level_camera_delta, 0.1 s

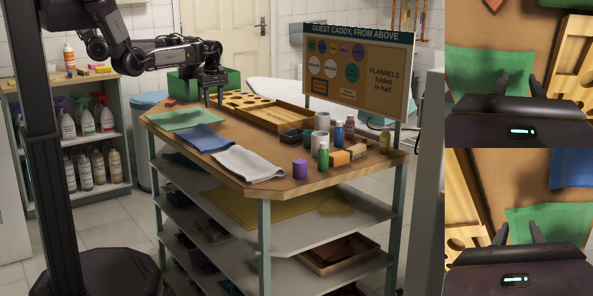R -52 457 1768, -1 100 0, -89 0 -47, 44. L -138 457 1928, 0 100 0, 89 0 46, 44. Base. Camera 528, -1 34 94, 100 4 0

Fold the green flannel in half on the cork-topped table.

R499503502500500500500 L499503502500500500500 B500501500
